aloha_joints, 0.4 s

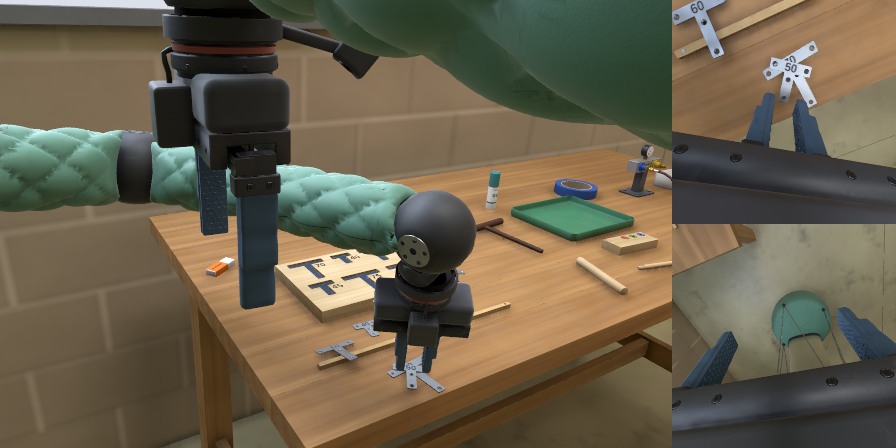R joints 102 28 -80 123 107 -97 97, 542 34 305, 0 0 -100, 0 -100 0, 110. L joints 76 38 -80 103 66 -102 -58, 802 171 47, 12 22 -97, 87 -48 0, 22. Torso joints 634. Camera 465 -303 461, 39 84 -37, 91 -41 3
[1.322, 0.671, -1.390, 1.791, 1.157, -1.773, -1.010, 0.20, 1.785, 0.484, -1.397, 2.140, 1.872, -1.697, 1.691, 1.00, 0.634]

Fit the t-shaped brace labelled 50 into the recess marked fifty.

[1.297, 0.676, -1.402, 1.769, 1.131, -1.738, -1.036, 0.20, 1.785, 0.485, -1.397, 2.140, 1.872, -1.697, 1.691, 1.00, 0.634]
